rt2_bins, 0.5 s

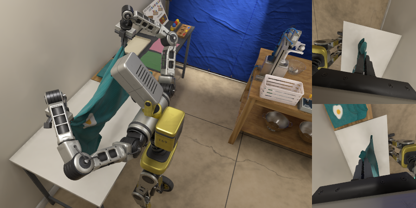R 362 -290 617, 17 0 -98, -98 1 -17, 4. L 357 300 507, 10 0 -100, 100 -2 10, 4. Base. Camera -274 738 1385, 25 -64 -73, -91 -41 4

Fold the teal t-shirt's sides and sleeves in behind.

0 118 123 124 127 114 128 255 116 134 127 127 123 129 255 128 128 128
